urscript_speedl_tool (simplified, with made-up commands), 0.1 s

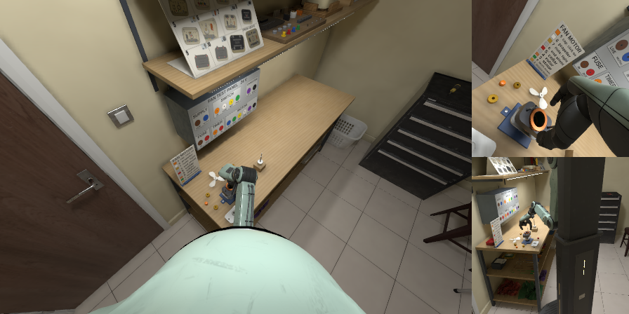R -28 838 485, 14 98 15, -73 1 68, 44, tips 19 13 148, 19 99 150, 8 52 89, -13 49 79. Base. Head 5 52. Camera 979, 0 79 62, 100 0 0

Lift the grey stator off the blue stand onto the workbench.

speedl(in_tool([0.028, 0.000, 0.123, -0.01, -0.03, 0.01]), a=5)
rq_move(158)
set_thumb([0.000, 0.000, 0.000])
set_index([0.000, 0.000, 0.000])
set_middle([0.000, 0.000, 0.000])
set_ring([0.000, 0.000, 0.000])
set_base([0.000, 0.000, 0.00])
set_head([0.00, 0.00])
